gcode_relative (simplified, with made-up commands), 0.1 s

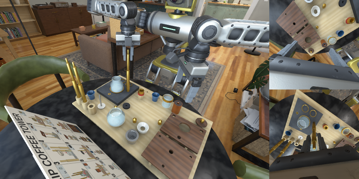R 345 -87 1011, 0 1 -100, -70 72 0, 23. L 385 230 1005, 0 0 -100, -76 -65 0, 110. Base. Camera 792 312 1296, -61 -47 -64, -64 77 4

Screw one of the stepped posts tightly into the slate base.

T1 G91 G1 X0.0 Y0.0 Z0.0 A-0.2 B0.0 C1.4 S23.3
